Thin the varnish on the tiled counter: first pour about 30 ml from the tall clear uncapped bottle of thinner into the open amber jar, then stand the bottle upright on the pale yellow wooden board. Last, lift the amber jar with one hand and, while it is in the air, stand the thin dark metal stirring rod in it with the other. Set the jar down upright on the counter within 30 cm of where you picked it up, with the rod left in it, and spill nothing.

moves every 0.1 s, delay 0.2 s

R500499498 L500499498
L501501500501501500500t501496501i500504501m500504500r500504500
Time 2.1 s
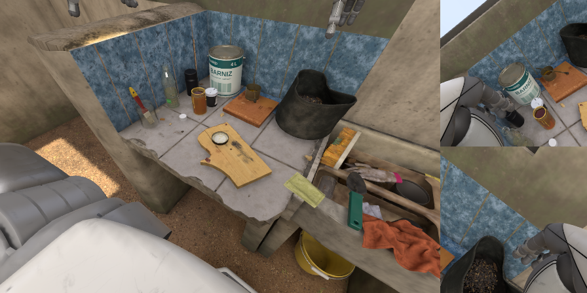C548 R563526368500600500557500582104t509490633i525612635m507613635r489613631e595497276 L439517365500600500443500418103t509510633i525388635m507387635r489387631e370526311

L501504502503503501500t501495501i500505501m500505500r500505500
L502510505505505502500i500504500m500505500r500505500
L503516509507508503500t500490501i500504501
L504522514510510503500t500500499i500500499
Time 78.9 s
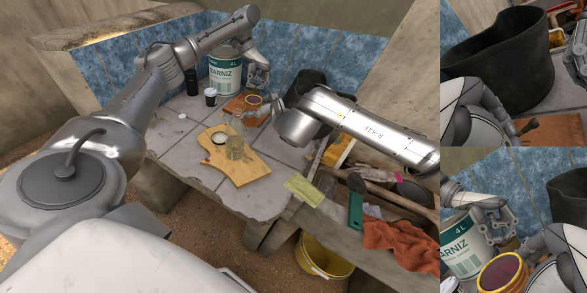C549 R524592374433549556564500577057t513515634i526587635m507589635r489587631e610568273 L532595413490599486402493518000t519454621i519439623m507451567r489454560e456552361

Rt498531493 Lt500483492
Rt498531493 Lt500483492
Rt498531494r501496500 Lt500483492
Rt498531494 Lt500483492
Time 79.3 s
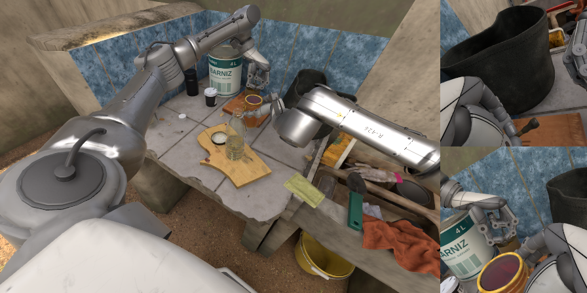C549 R524592374433549556564500577057t513515634i525587635m506589635r489587631e610568273 L532595413490599486402493518000t519454621i519439623m507451567r489454560e456552361

Rt498531493 Lt500483492
Rt498531493 Lt500483492
Rt498531493 Lt500483492
Rt498531494 Lt500483492
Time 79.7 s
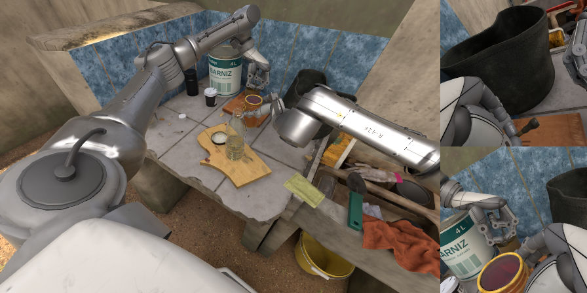C549 R524592374433549556564500577057t513515634i525587635m506589635r489587631e610568273 L532595413490599486402493518000t519454621i519439623m507451567r489454560e456552361

Rt498531494 Lt500483492
Rt498531493 Lt500483492
Rt498531493 Lt500483492
Rt498531493 Lt500483492
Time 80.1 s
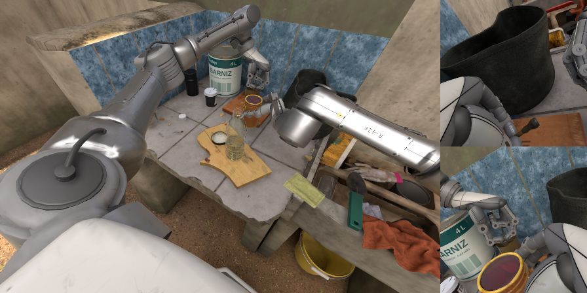C549 R524592374433549556564500577057t513515634i525587635m506589635r489587631e610568273 L532595413490599486402493518000t519454621i519439623m507451567r489454560e456552361

Rt498531493 Lt500483492
Rt498531493 Lt500483492
Rt498531494 Lt500483492
Rt498531494 Lt500483492
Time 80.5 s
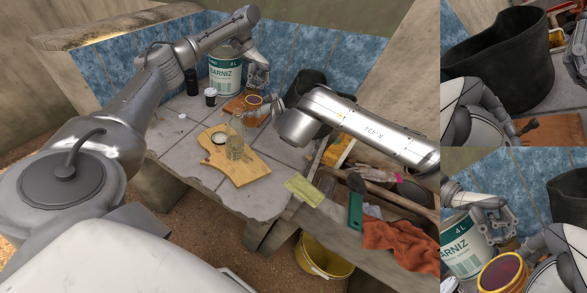C549 R524592374433549556564500577057t513515634i525587635m506589635r489587631e610568273 L532595413490599486402493518000t519454621i519439623m507451567r489454560e456552361

Rt498531493 Lt500483493
Rt498531493r500496500 Lt500483493
Rt498531493 Lt500483492
Rt498531493 Lt500483492
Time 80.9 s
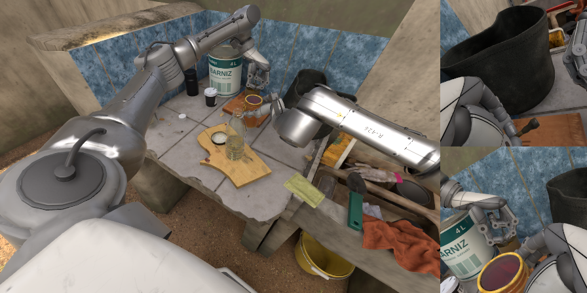C549 R524592374433549556564500577057t513515634i525587635m506589636r489587631e610568273 L532595413490599486402493518000t519454622i519439623m507451567r489454560e456552361

Rt498531493 Lt500483492
Rt498531493 Lt500483492
Rt498531494 Lt500483492
Rt498530494 Lt500483492
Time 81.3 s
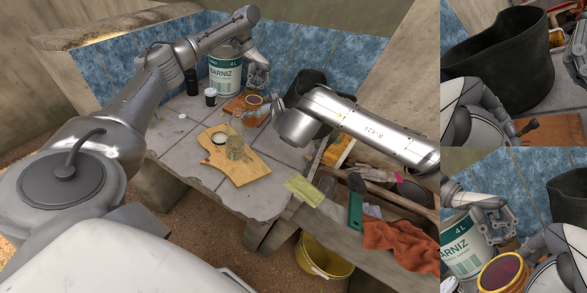C549 R524592374433549556564500577057t513515634i525587635m506589636r489587631e610568273 L532595413490599486402493518000t519454622i519439623m507451567r489454560e456552361

Rt497531493 Lt500483492
Rt497531493 Lt500483492
Rt497531493 L501494496499499499500t500483492
R500498498499500499500t497531493 L502489495498497498500t500483492
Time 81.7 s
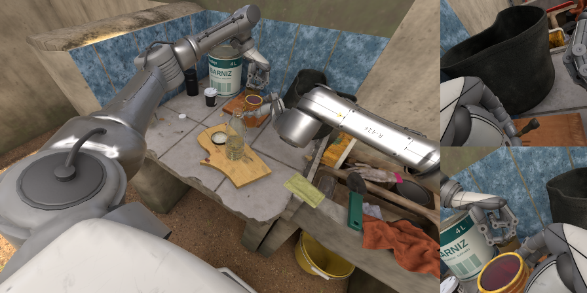C549 R524592374433549556564500577057t513515634i525587635m506589636r489587631e610568273 L532595413490599486402493518000t519454622i519439623m507451567r489454560e456552361

Rt497531493 L504481492496494497500t500483492
Rt497531493 L506475490494491496500t500483492
Rt497531493 L509468487492488494500t500483492
Rt497531493 L510463486491486493500t500483492e488491500
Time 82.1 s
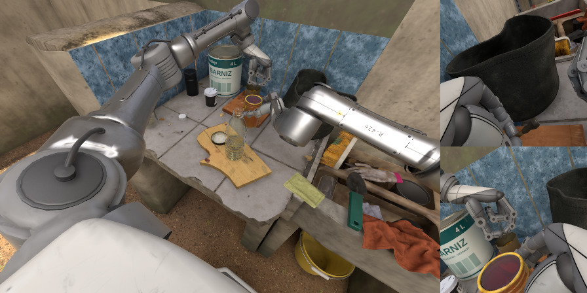C549 R524592374433550556564500577057t513515634i525587635m506589636r489587631e610567273 L533591411493598482401496513000t519454622i519439623m507451567r489454560e454551361

R501497498499500499500t497531493 L510461485491485493500t500483492
Rt497531493 L510461484491485493500t500483492
Rt497531493 L510461484491485493500t500483492
Rt497531493 L510461485490485493500t500483492
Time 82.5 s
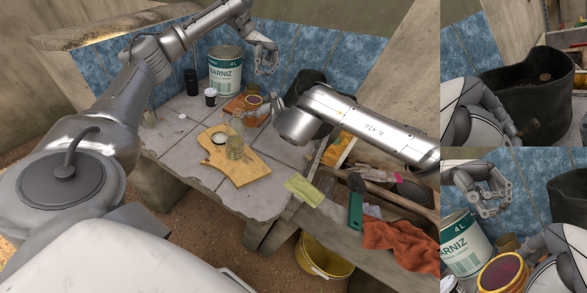C549 R524592374434551555564500577057t513515634i525587635m506589636r489587631e610566273 L538575405508595469401506491000t519454622i519439623m507451567r489454560e448548361

R500498499499500499500t497531493 L510462485490485493500t500483492
Rt497531493 L510462484491485492500t500483492e486492498
Rt497531493 L507465484491485492500t500483492e484491498
Rt497531493 L505469483490485493500t500483492e482494496
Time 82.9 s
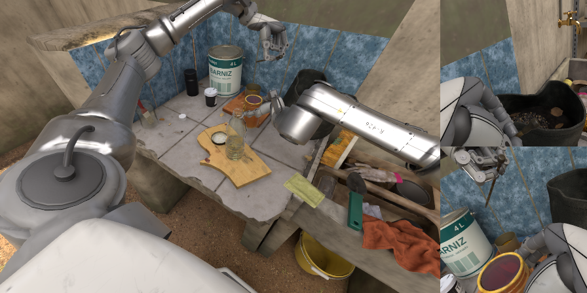C549 R524592374434552555564501577057t513515634i525587635m506589636r489587631e610565274 L543559399525588460406513469000t519454622i519439623m507451567r489454560e441545360

Rt497531493 L502476482490485493500t499483492e478495495
Rt497531493 L500483482491485493500t499483492
Rt497531493 L496488481491485492500t499483492
Rt497531493 L494492481490485492500t499483492
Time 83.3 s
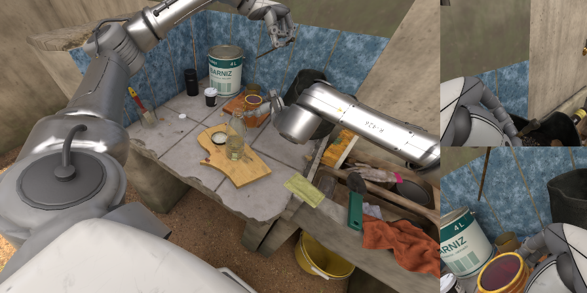C549 R524592374434552555564501577057t513515634i525587635m506589636r489587631e609565274 L545547393543579457417516447000t519454622i519439623m507451567r489454560e432541358

Rt497531493 L494493481490486493500t499483492
Rt497531493 L494493480490486493500t499483492
Rt497531493 L494493480491485493500t499483492
Rt497531493i499483498 L494494479491485493500t499483492
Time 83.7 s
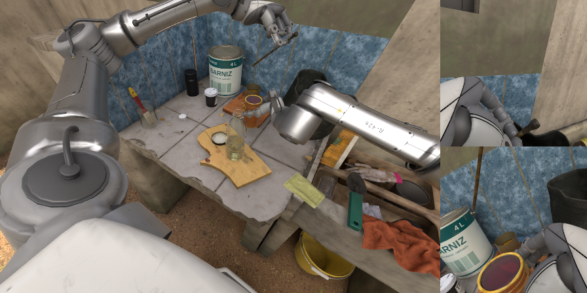C548 R527591378435552555565501576057t513515634i525587635m506589636r489587631e611564276 L547543390558569457429516431000t519454622i519439623m507451567r489454560e422538359

Rt497531493 L494493479490486493500t499483492
Rt497531493 L494494479490486493500t499483492
Rt497530493 L495494480490485493500t499483492
Rt497530493 L496494479490485493500t499483492
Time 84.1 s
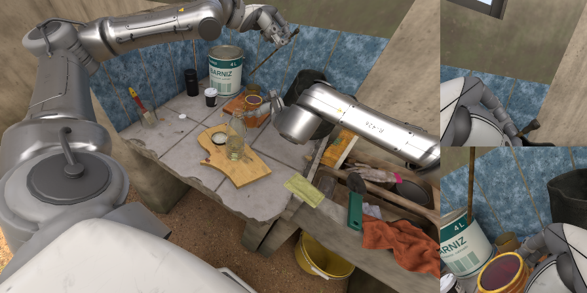C548 R527591378435552555565501576057t513515634i525587635m506589636r489588632e611564277 L544540382574556463449511415000t519454622i519439623m507451567r489454560e411536354

Rt497530493 L496494481491487493500t499483492
Rt497530493 L496494483492489494500t499483492
Rt497530493 L497495488494492496500t499483492e499507500
Rt497530493 L499496491497495497500t499483492e501505501
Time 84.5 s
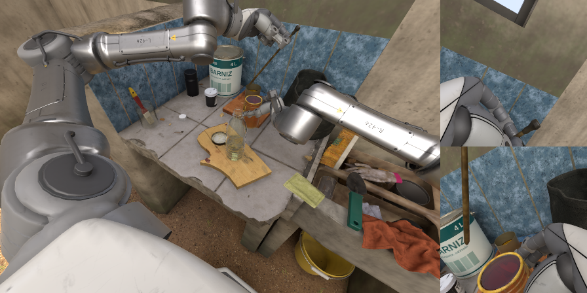C548 R527591378435552555565501576057t513515634i525588635m506589636r489588632e611564277 L542538375586544473468504405000t519454622i519439623m507451567r489454560e406541352

Rt497530493 L500497494499497498500t499483492e501503501
Rt497530493 Lt499483492
Rt497530493 L500499498t499483492
Rt497530493 Lt499483492
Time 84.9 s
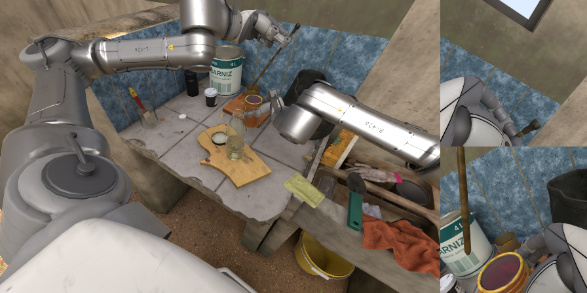C548 R527591378435552555565501576057t513515634i525588635m506589636r489588632e611564277 L542536372589540478476500403000t519454622i519439623m507451567r489454560e406543352

Rt497530493r500495499 Lt499483492
Rt497530493 L500501498499501499500t499483492
Rt497530493 L500505498499501497500t499483492
Rt497530493 L501510498499500495500t499483492
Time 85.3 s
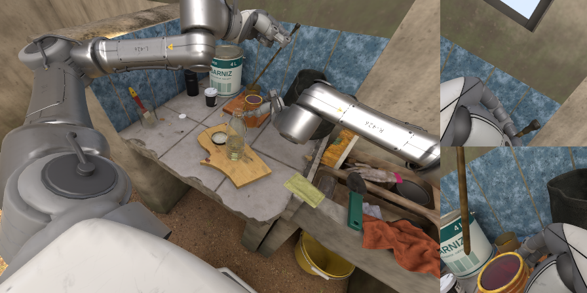C548 R527591378435552555565501576057t513515634i525587635m506589636r489587631e611564277 L542536372589539477475500403000t519454622i519439623m507451567r489454560e406542352

Rt497530493 L501515498499500494500t499483492
Rt496530493 L501519499499500495500t499483492
Rt496530493 L500522499500500496500t499483492
Rt496530493 L499522498500500497500t499483492
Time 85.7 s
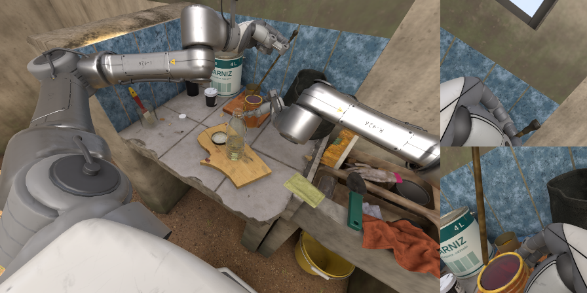C548 R527591378435552555565501576057t513515634i525587635m506589636r489587631e611564277 L542541372591533476475500403000t519454622i519439623m507451567r489454560e405549351

Rt496530493 L498522498t499483492
Rt496530493 L498520499t499483492
Rt496530493 L497518499t499483492
Rt496530493 L496517499t499483492
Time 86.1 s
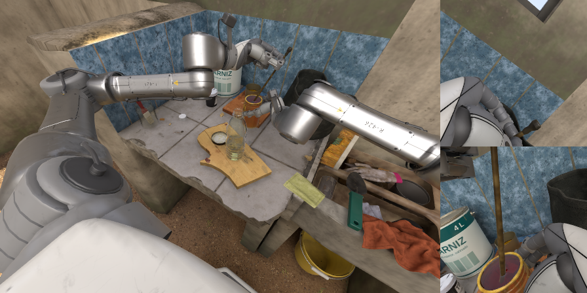C548 R527591378435552555565501576057t513515634i525587635m506589636r489587631e611564277 L542551372593530476475501403000t519454622i519439623m507451567r489454560e404560350

Rt496530493 L495517499t499483492
Rt496530493 L496517499t499483492e497509496
Rt496530493 L496517499t499483492e497508496
Rt496530493 L496515500t499483492e496511495
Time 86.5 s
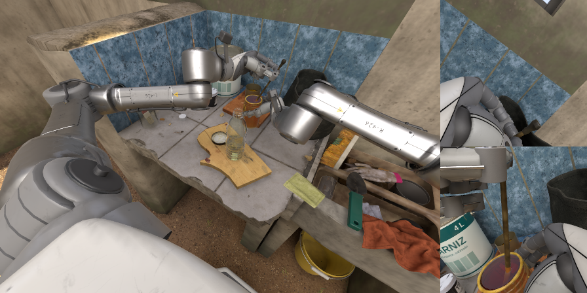C548 R527591378435552555565501576057t513515634i525587635m506589636r489587631e611564277 L540558373593530476475501403000t519454622i519439623m507451567r489454560e403566348

Rt496530493 L496513499t499483492
Rt496530493 L496510499t499483492
Rt496530493 L497507499t499483492
Rt496530493 L499504499t499483492
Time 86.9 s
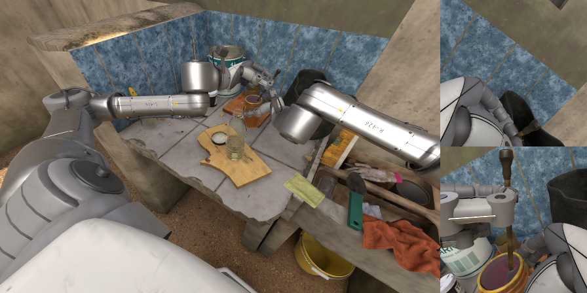C548 R527591378435552555565501576057t513515634i525587635m506589636r489587631e611564277 L538564373593530476475501403000t519454622i519439623m507451567r489454560e401570346

Rt496530493 L500502498t499486494i503516492
Rt496530493 Lt499495498i501506497
Rt496530493 Lt500501500i499500500
Rt496530493 Li499500500
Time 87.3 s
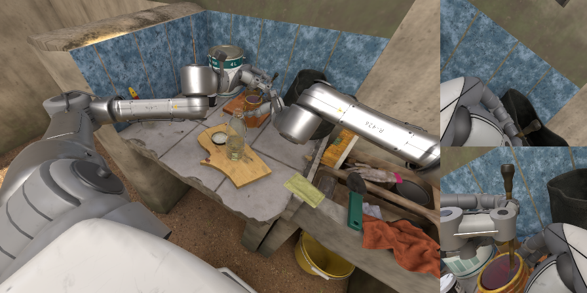C548 R527591378435552555565501576057t513515634i525587635m506589636r489587631e611564277 L537567374592530476475501403000t519455622i520439624m507451567r489454560e400572345

Rt496530493 Li500499500
Rt496530493 Lt500500499
Rt496530493 Lt500502500i500498499
Rt496530493 Lt499509500i500494499m500501503r500501503
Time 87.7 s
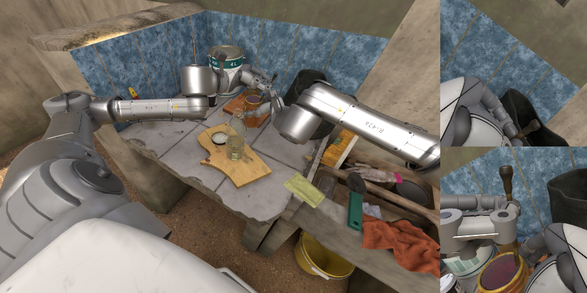C548 R527591378435552555565501576057t513515634i525587635m506589636r489587631e611564277 L537567374592530476475501403000t519457622i519437624m507451567r489454560e400572345

Rt496530493 Lt498513500i499490499m500501506r500501506
Rt496530493 Lt498513500i499490500m500500506r500501506
Rt496530493 Li499495500m500500507r500501506
Rt496530493 Li499499500m500500506r500501505
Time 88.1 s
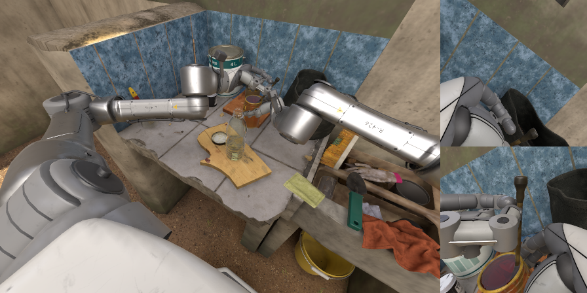C548 R527591378435552555565501576057t513515634i525587635m506589636r489587631e611564277 L537567374592530476475501403010t517467622i518429623m507452572r489455565e400572345

Rt496530493 Lm500501505r500501504
Rt496530493
Rt496530493
Rt496530493
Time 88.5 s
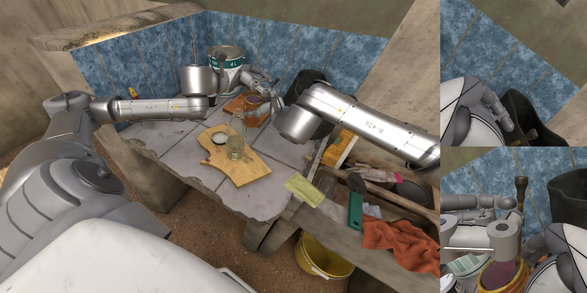C548 R527591378435552555565501576057t513515634i525587635m506589636r489587631e611564277 L537567374592530476475501403017t516472622i517426623m507453579r489456571e400572345

Rt496530493
Rt503532493i499480497m500490498r500496500 Lm500500501
Rt503532493
Rt503532493
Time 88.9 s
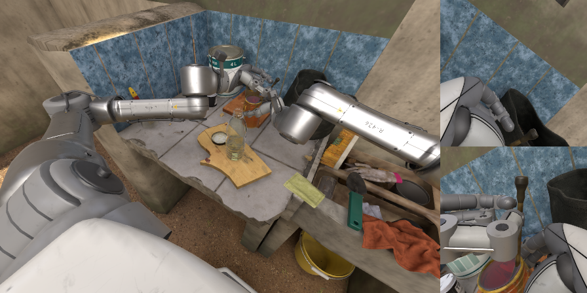C548 R527591378435552555565501576057t513515634i525587635m506589636r489587631e611564277 L537567374592530476475501403016t516472622i517426623m507453580r489456571e400572345

Rt503532493i498480497
Rt503532493
Rt503532493
Rt503532493
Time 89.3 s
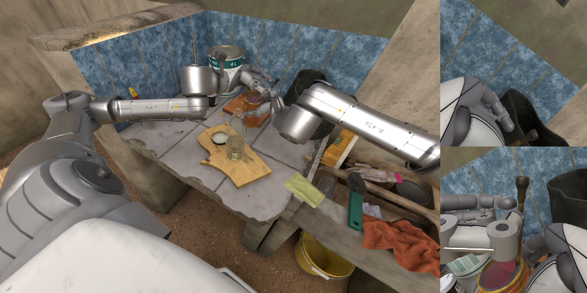C548 R527591378435552555565501576057t513515634i525587635m507589636r489587631e611564277 L537567374592530476475501403016t516472622i517426623m507453580r489456571e400572345

Rt503532493m500490498
Rt503532493
Rt503532493
Rt503532493
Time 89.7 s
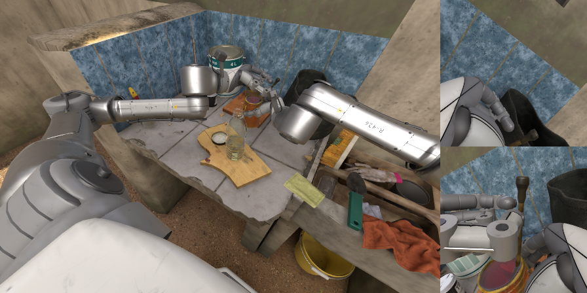C548 R527591378435552555565501576057t513515634i525587635m507589635r489587631e611564277 L537567374592530476475501403016t516472622i517426623m507453580r489456571e400572345

Rt503532493
Rt503532493
Rt503532493
Rt503532493
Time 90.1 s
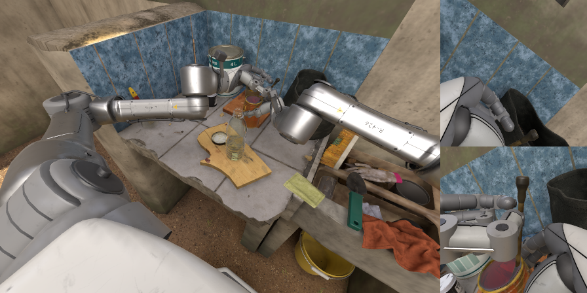C548 R527591378435552555565501576057t513515634i525587635m507589635r489587631e611564277 L537567374592530476475501403016t516472622i517426623m507453580r489456571e400572345

Rt503532493
Rt503532493
Rt503532493
Rt503532493
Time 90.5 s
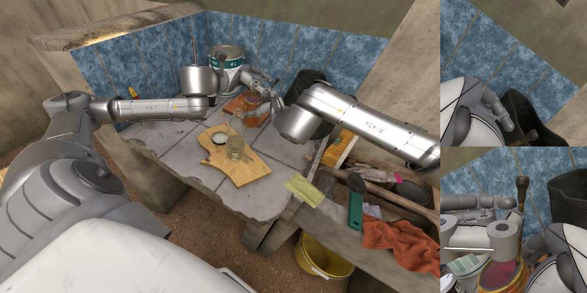C548 R527591378435552555565501576057t513515634i525587635m507589635r489587631e611564277 L537567374592530476475501403016t516472622i517426623m507453580r489456571e400572345

Rt503532493
Rt503532493
Rt503532493
Rt503532493
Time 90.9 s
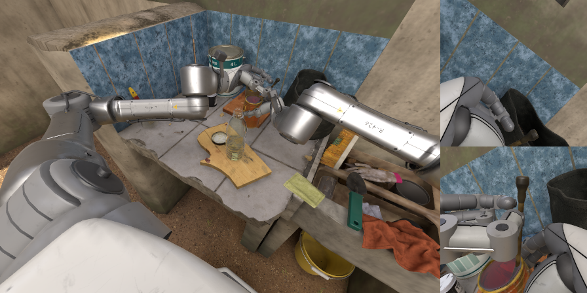C548 R527591378435552555565501576057t513515634i525587635m507589635r489587631e611564277 L537567374592530476475501403016t516472622i517426623m507453580r489456571e400572345

Rt503532493
Rt503532493
Rt503532493
Rt503532493
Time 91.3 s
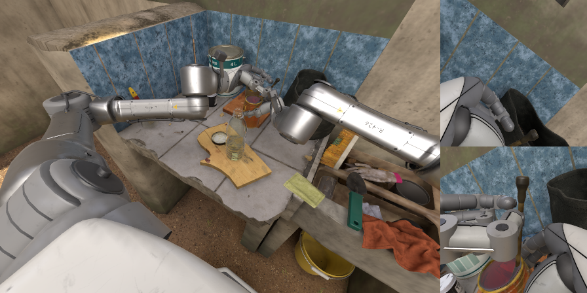C548 R527591378435552555565501576057t513515634i525587635m507589635r489587631e611564277 L537567374592530476475501403016t516472622i517426623m507453580r489456571e400572345

Rt503532493
Rt503532493
Rt503532493
Rt503532493
